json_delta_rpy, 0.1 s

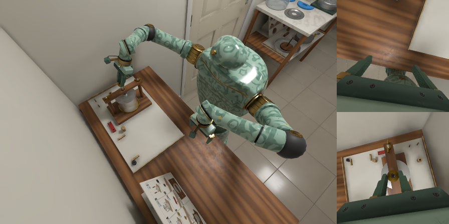R 564 -337 267, 44 1 -90, 0 -100 -1, 30. L 399 139 212, -1 0 -100, 1 -100 0, 110. Base. Camera 709 317 1004, -28 -40 -87, -80 61 -2

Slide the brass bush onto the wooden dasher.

{"right": {"position": {"x": -0.4, "y": -0.6, "z": -3.0}, "grip": 0.18}}
